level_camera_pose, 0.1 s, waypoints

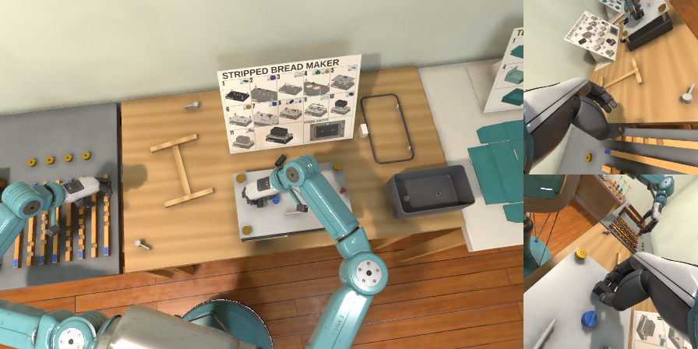R -11 1074 283, 0 100 0, -100 0 -6, 12, tips 15 33 124, 24 59 126, 6 60 125. L -471 1052 281, 0 100 0, -76 0 -65, 35, tips 15 -22 124, 24 -72 125, 6 -72 125. Base. Camera 1195, 0 95 32, 100 0 0
R497768321500600500400500494012t500500500i500500500m500500500 L382763320500600500424500435035t500500500i500500500m500500500 B500500500

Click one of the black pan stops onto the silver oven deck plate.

R497770321500600500400500494001t503522491i498486495m499490495 L383763320500600500424500435035t501500500i502500501
